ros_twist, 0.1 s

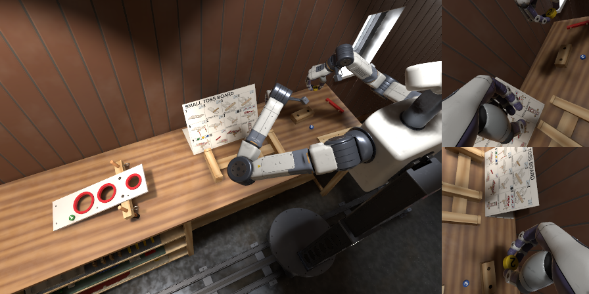R 500 -62 395, -4 -29 -96, 60 76 -25, 18, tips 15 28 124, 23 62 125, 6 59 125, -10 43 56, -22 42 51. L 452 195 395, -1 0 -100, -82 58 1, 14, tips 15 -32 124, 21 -62 125, 4 -62 125, -12 -62 121, -27 -64 109. Base. Camera -190 823 1362, 48 -27 -84, -42 -91 6

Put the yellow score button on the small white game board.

right_twist: {linear: {x: 0.000, y: 0.000, z: 0.000}, angular: {x: 0.00, y: 0.00, z: 0.00}}
right_gripper: {position: 0.003}
right_thumb: {thumb_x: 0.000, thumb_y: 0.000, thumb_z: 0.000}
right_index: {index_x: 0.000, index_y: 0.000, index_z: 0.000}
right_middle: {middle_x: 0.000, middle_y: 0.000, middle_z: 0.000}
right_ring: {ring_x: 0.000, ring_y: 0.000, ring_z: 0.000}
right_little: {little_x: 0.000, little_y: 0.000, little_z: 0.000}
left_twist: {linear: {x: 0.000, y: 0.000, z: 0.000}, angular: {x: 0.00, y: 0.00, z: 0.00}}
left_gripper: {position: 0.015}
left_thumb: {thumb_x: 0.000, thumb_y: 0.000, thumb_z: 0.000}
left_index: {index_x: 0.000, index_y: 0.000, index_z: 0.000}
left_middle: {middle_x: 0.000, middle_y: 0.000, middle_z: 0.000}
left_ring: {ring_x: 0.000, ring_y: 0.000, ring_z: 0.000}
left_little: {little_x: 0.000, little_y: 0.000, little_z: 0.000}
cmd_vel: {linear: {x: 0.000, y: 0.077}, angular: {z: 0.00}}
